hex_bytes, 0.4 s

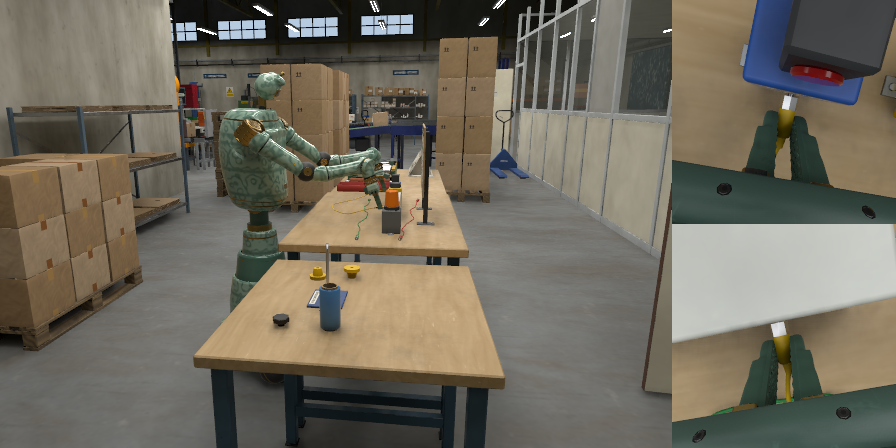R 209 489 2391, 34 94 -4, -14 1 -99, 13. L 277 488 2871, 33 94 -4, -14 0 -99, 13. Base. Camera 1406, 0 23 97, 100 1 0

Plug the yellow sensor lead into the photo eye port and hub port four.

8377FE811800800800FFF83380C815800800800FFC7FB800800
